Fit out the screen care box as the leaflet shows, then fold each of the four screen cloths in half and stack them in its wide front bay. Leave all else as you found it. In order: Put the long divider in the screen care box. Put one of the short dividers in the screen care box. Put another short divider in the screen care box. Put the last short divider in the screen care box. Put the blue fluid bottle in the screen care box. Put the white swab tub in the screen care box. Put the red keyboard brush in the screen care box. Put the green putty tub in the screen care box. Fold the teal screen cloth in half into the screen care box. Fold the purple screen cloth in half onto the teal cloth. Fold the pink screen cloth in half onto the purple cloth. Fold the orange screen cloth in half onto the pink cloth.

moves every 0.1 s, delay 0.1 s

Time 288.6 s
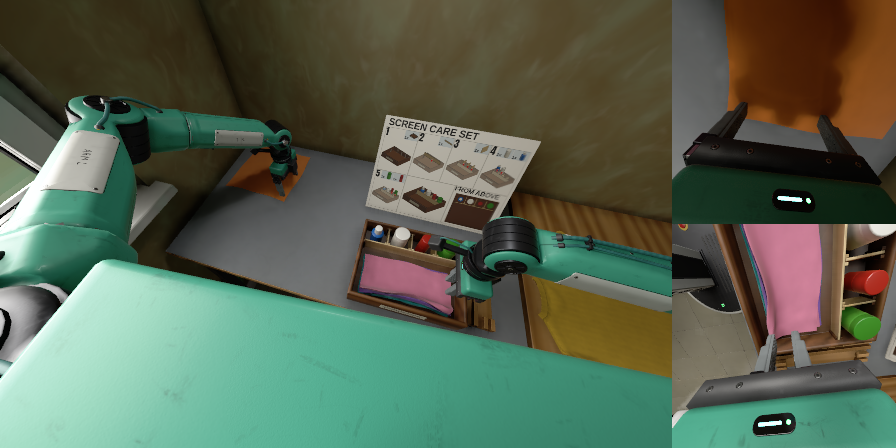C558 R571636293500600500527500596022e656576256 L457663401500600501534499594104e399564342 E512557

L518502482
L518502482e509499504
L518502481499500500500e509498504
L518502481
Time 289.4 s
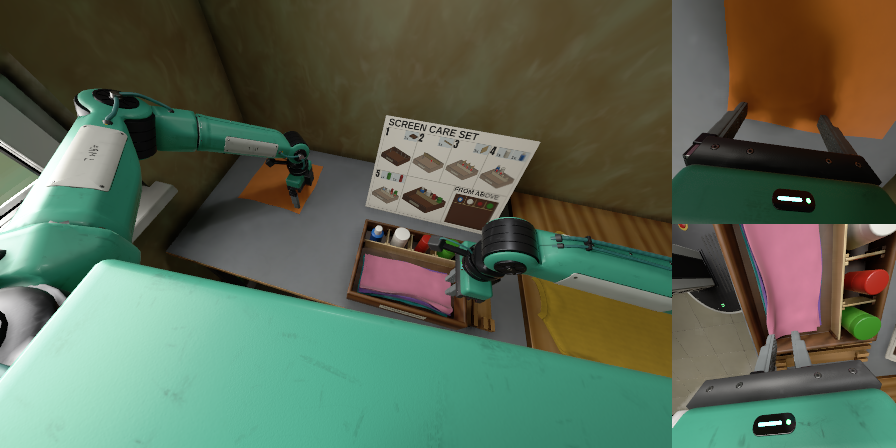C558 R571637293500600500527500596022e656576256 L473663387500600501531499595104e404562344 E512557

L518502482
L518502482
L518502481
L517502482499499500500
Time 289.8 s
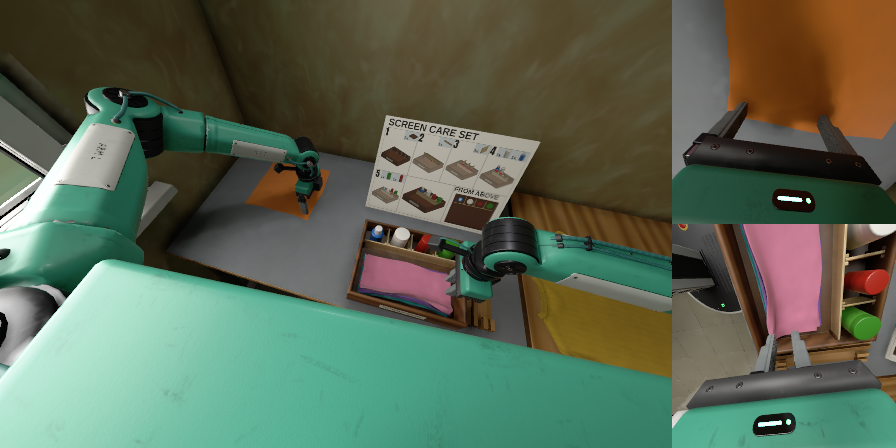C558 R571637293500600500527500596022e656576256 L480663381500600501531499595104e406563345 E512557

L518502482
L518502482
L518502482e516501505
L517502482
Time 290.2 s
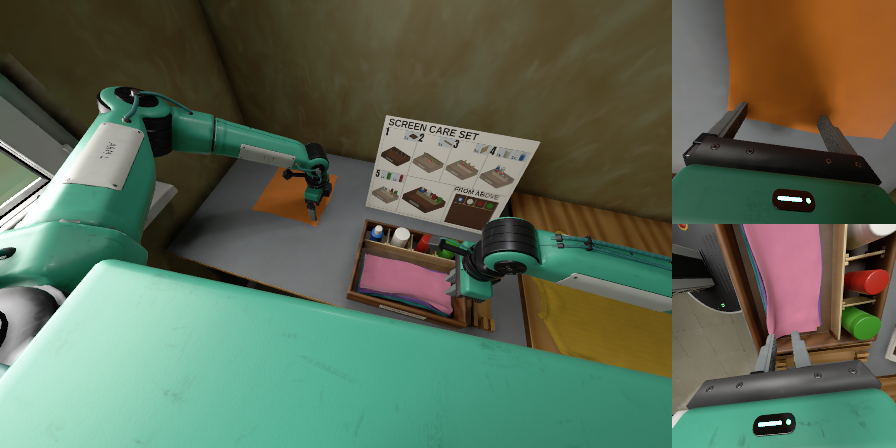C558 R571636293500600500527500596022e656576256 L488663374500600501530499595104e412562347 E512557

L517502481
L517502482499499500500
L517502482
L518502482
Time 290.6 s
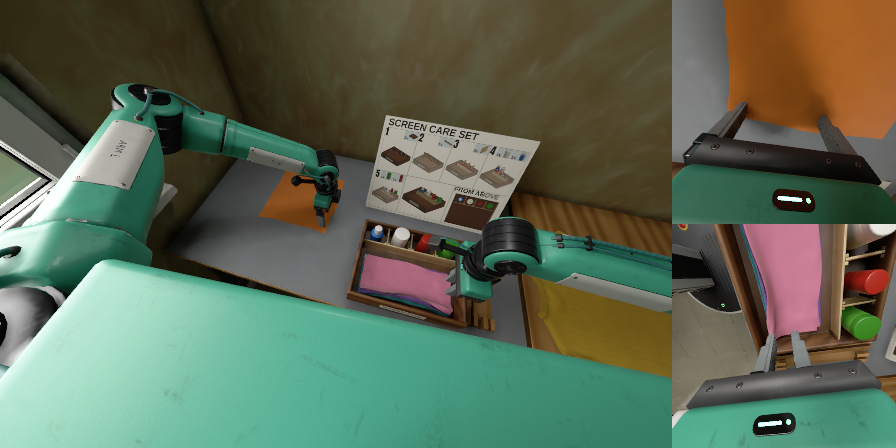C558 R571636293500600500527500596022e656576256 L496663367501600501529499596104e417563348 E512557

L518502482
L518502482
L517502481
L517502482500499501500
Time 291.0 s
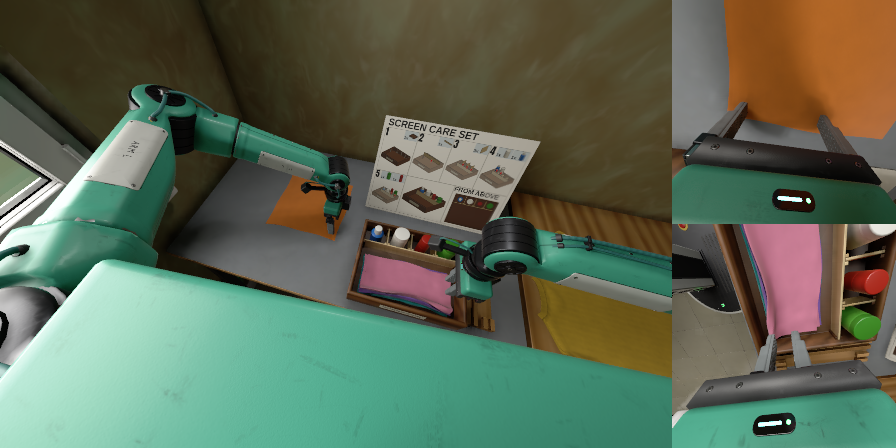C558 R571636293500600500527500596022e656576256 L504663360501600501529499596104e422564349 E512557

L517502482
L516502483499500500500
L510502489
hold
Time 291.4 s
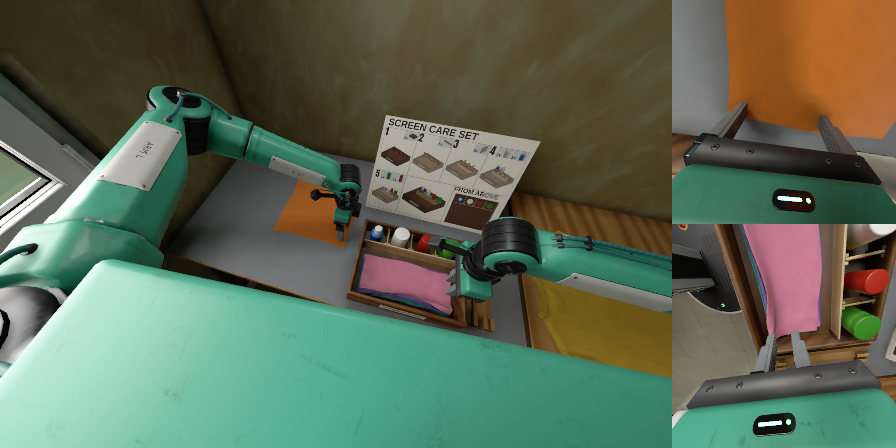C558 R570636293500600500527500596022e655576256 L510663354500600501528499596104e427565350 E512557

hold
L499502498
R498499501500500500505 L499500498
R490497511 L499494498e502493501
R481495523500500499508 L497487500500500500492e499489501
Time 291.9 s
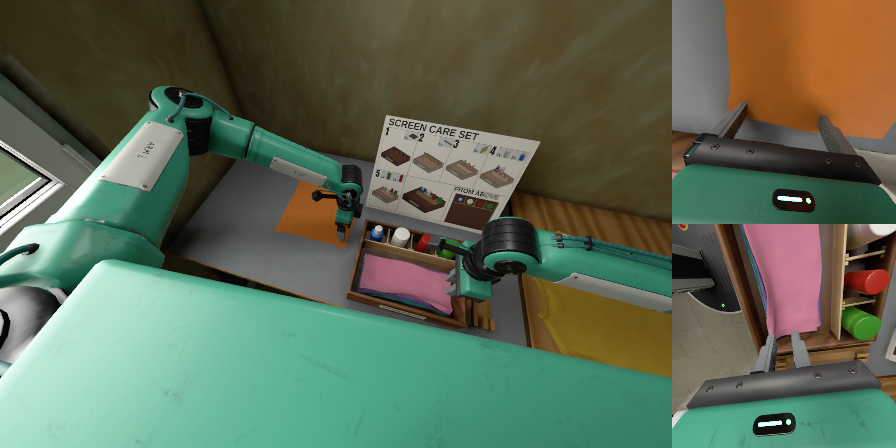C558 R570636294499600500527500596027e654577259 L510663354500600501528499596104e428564350 E512557

R473495532 L489484506500500500493e488490499
R469497535 L478487511499500500495e479493497
R467500535 L473490514e476493496
R466501535501500500505 L472491514500500500488e478492496
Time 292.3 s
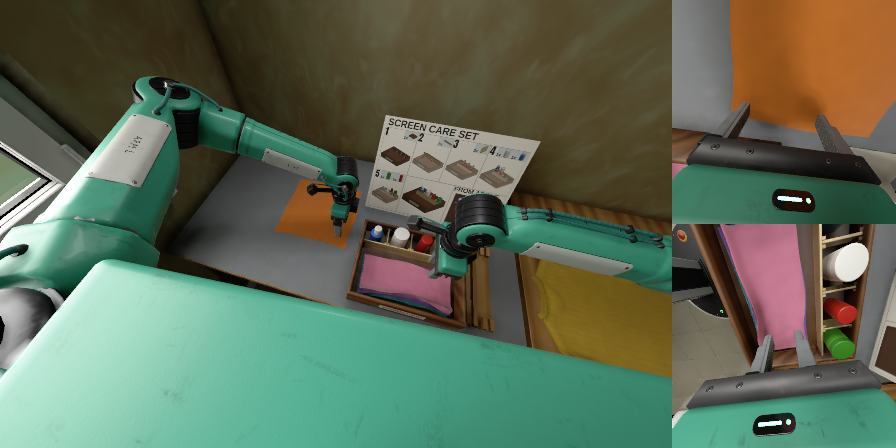C558 R559635307500600499527500596030e644580278 L504658357500600500528500596091e420560349 E512557

R467500536 L474490514e478493495
R468499536500501501503 L474489514500500500493
R467499536 L474490513
R467501536501500500500 L474492513500500500495
